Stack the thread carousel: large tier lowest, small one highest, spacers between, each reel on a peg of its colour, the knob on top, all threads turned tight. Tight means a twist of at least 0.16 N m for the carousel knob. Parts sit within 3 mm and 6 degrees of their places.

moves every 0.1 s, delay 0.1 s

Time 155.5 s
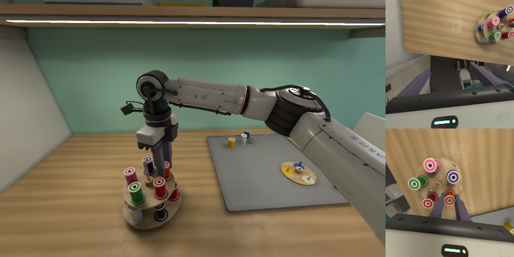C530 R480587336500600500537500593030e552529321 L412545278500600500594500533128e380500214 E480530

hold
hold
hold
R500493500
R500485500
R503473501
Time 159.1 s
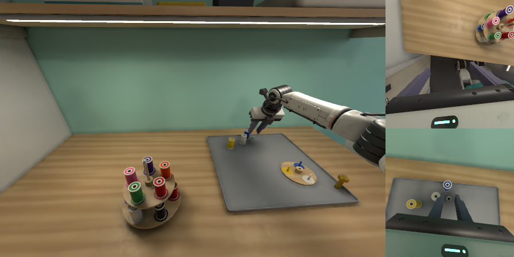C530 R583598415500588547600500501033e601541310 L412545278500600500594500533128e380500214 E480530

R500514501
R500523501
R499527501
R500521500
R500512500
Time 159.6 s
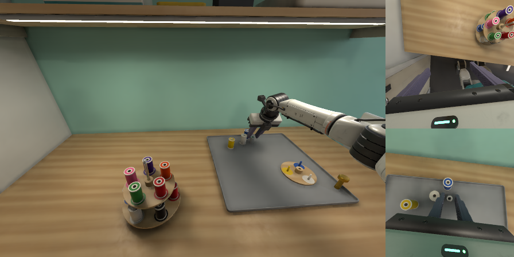C530 R582608415500588547600500501033e600545311 L412545278500600500594500533128e380500214 E480530

R501506500
hold
hold
R499499500500500500480
hold
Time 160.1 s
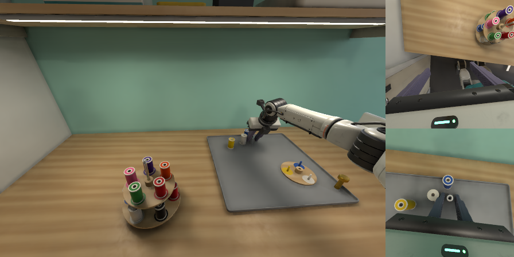C530 R583610415500588547600500501033e600546311 L412545278500600500594500533128e380500214 E480530

R500500500
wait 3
R500501500500500500494
hold
R501501500
hold
hold
R501494500
R501485500e501490500
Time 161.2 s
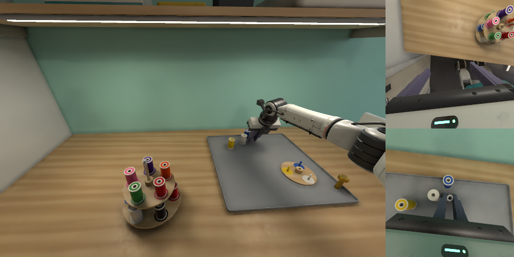C530 R583610415500588547600500501018e600546310 L412545278500600500594500533128e380500214 E480530

R499469500
R497458498
R488455491499499500500
R478459483499498500500
R468470475500498500500
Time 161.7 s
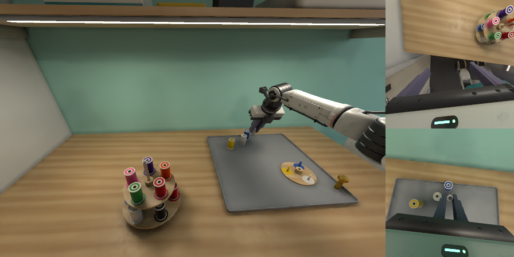C530 R579591413499588547600500502018e602538309 L412545278500600500594500533128e380500214 E480530

R461481469500497500500
R458487467499496500500
R458489467499497501500
R457489467499497501500
R457488467499496500500
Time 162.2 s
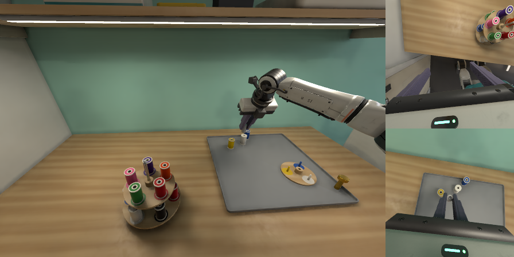C530 R557581396497588547600500507018e606535306 L412545278500600500594500533128e380500214 E480530

R456488466499496500500e493491504
R456489466499497500500e491490505
R457489467499497500500
R457489467499496501500
R457489467500496501500
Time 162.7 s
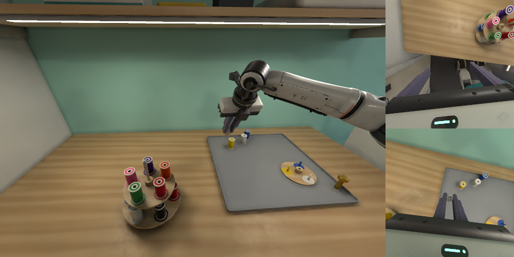C530 R533574377494588547599499514018e600531310 L412545278500600500594500533128e380500214 E480530

R457488467500496500500
R458488467499497500500
R458488467499497500500e473486510
R458488467500496500500e470485509
R457488467500496500500e468485508
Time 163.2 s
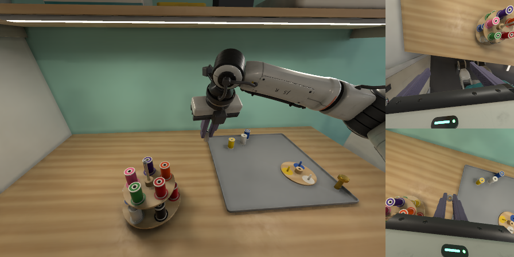C530 R509568359491588546598500520018e586524316 L412545278500600500594500533128e380500214 E480530

R457489467499497500500
R458488467499497500500
R461488469500497501500
R464490472500497501500
R474493480500497500500
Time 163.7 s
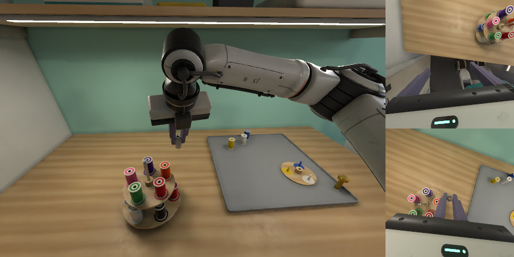C530 R486561341488588545597500526018e566517318 L412545278500600500594500533128e380500214 E480530

R484495488
R492498494
hold
hold
hold
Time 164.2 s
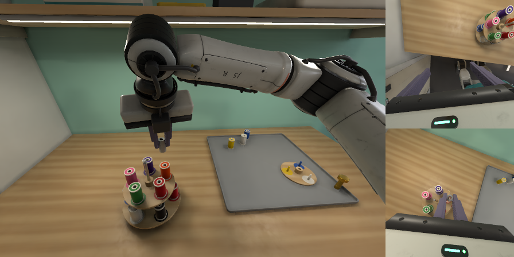C530 R480559337487588545596500528018e561516318 L412545278500600500594500533128e380500214 E480530

hold
hold
R500499500
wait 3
R494500497
R486501493
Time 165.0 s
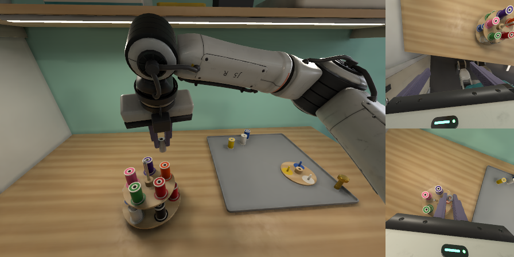C530 R480559336487588545596500528018e560515318 L412545278500600500594500533128e380500214 E480530

R479501489
R475502487
R480502489
R488503493
R494506497
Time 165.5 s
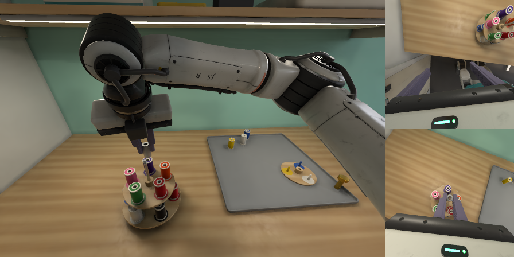C530 R469560331488588545596499528018e549514317 L412545278500600500594500533128e380500214 E480530

R498510499
R500512500
R500513500
R500520500
R500529500
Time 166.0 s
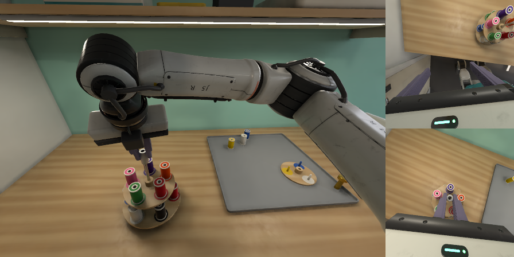C530 R468567330487588545596500528018e549518318 L412545278500600500594500533128e380500214 E480530

R500533500
R500532500
R500523500
R500513500500500500515
hold
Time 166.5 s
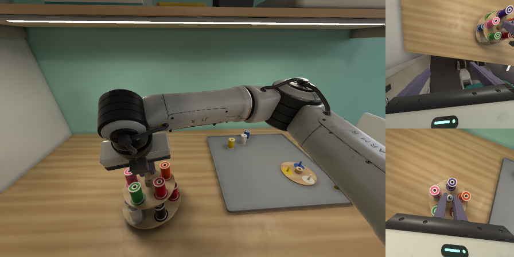C530 R468582330487588545596500528018e549525320 L412545278500600500594500533128e380500214 E480530

R500501500
hold
hold
hold
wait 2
R500493500
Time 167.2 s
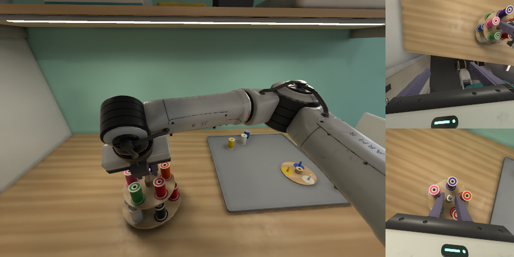C530 R468583331487588545596500528033e549525320 L412545278500600500594500533128e380500214 E480530

R500484500
R500470500
R503459500
R513458499e513477495
R526465499
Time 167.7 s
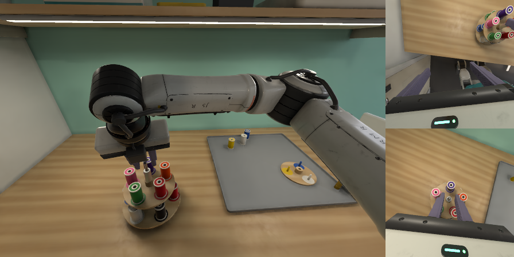C530 R469568330487588545596500528033e551517318 L412545278500600500594500533128e380500214 E480530

R539483503500499500500
R548503507500498500500
R552513510499497500500
R551515511499495500506
R550516512500495499500
